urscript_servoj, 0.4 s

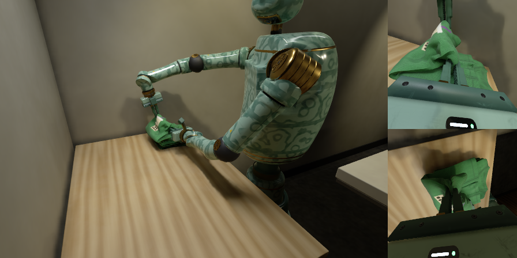R joints 90 17 -110 39 -109 106 47, 574 -251 157, -24 -9 -97, -84 -48 25, 5. L joints 35 -1 -74 65 -79 -18 -59, 477 -192 95, 64 -76 -11, -77 -64 0, 9. Torso joints 393. Base. Camera 282 847 560, 7 -91 -40, -100 -8 0
servoj([1.5646, 0.2881, -1.9228, 0.6730, -1.9094, 1.8562, 0.8265]) # right
rq_move(243) # right
servoj([0.6103, -0.0141, -1.2971, 1.1394, -1.3864, -0.3199, -1.0280]) # left
rq_move(235) # left
set_torso([0.393])
set_base([0.000, 0.000, 0.0000])

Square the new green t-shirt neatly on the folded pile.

servoj([1.5647, 0.2872, -1.9236, 0.6717, -1.9094, 1.8578, 0.8253]) # right
rq_move(245) # right
servoj([0.6071, -0.0163, -1.2960, 1.1406, -1.3799, -0.3208, -1.0380]) # left
rq_move(247) # left
